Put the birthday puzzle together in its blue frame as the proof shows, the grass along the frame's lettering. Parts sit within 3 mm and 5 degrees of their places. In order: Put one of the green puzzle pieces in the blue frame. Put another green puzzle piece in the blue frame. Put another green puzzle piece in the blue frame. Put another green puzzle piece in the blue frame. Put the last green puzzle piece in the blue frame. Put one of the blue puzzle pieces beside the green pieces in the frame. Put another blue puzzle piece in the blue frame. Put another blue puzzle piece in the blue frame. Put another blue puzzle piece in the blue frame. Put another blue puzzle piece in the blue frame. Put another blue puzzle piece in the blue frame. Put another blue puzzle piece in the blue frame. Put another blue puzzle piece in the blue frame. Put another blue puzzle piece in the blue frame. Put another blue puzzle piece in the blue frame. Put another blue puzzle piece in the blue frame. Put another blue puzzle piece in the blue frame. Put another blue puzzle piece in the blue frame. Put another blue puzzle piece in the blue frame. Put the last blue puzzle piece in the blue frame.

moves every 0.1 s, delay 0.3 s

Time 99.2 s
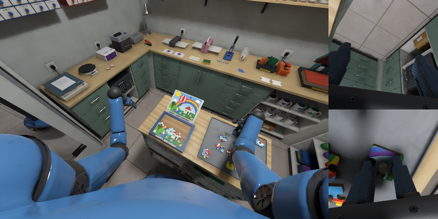C554 R644702341500600500504500600030e592636281 L433667379504594534401500512094e442646288

R500498499
R500493499
R499488500
R495482500500497500500
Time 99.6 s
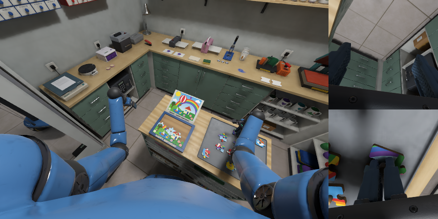C554 R644702341500600500504500600010e592636281 L433667379504594534401500512094e442646288

R489477499500491501500
R477480497500480501500
R464486496500470500500
R456492495500463500500
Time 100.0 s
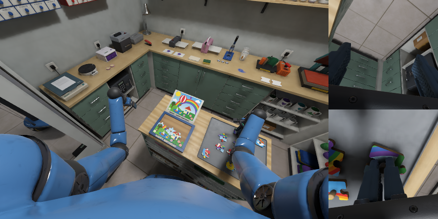C554 R643697341501600500502500600010e591637280 L433667379504594534401500512094e442646288

R452497495499459500500
R450500495499458500500
R450501495500458501500
R450501495500458501500
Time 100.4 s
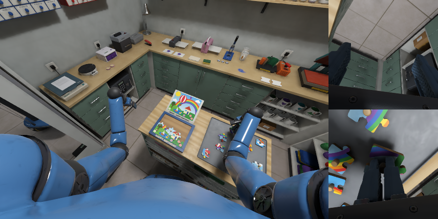C554 R629690340500600501462500592010e582643275 L433667379504594534401500512094e442646288

R451501495499458501500
R451500495499458500500
R451500495500459500500
R451500495500459501500
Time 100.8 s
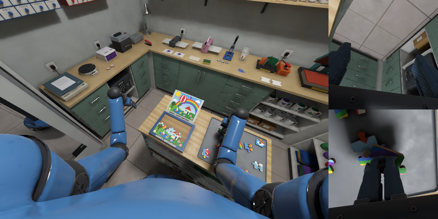C554 R608690337500600500414500551010e571649268 L433667379504594534401500512094e442646288

R451500495500459501500
R451500495500459501500
R451500495500458501500
R451500495500458500500
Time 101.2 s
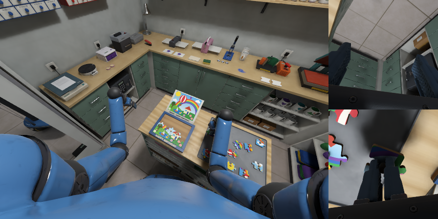C554 R586690335501600500401501489010e563652261 L433667379504594534401500512094e442646288

R451500495500459500500
R451500495500459501500
R452500495499459501500
R456502495500462501500
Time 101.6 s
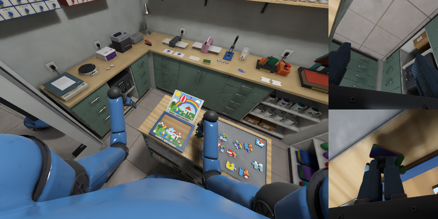C554 R564690333501600500427501432010e557653256 L433667379504594534401500512094e442646288

R462504496500467501500
R474507498500478500500
R486510499500489500500
R495510500500496501500
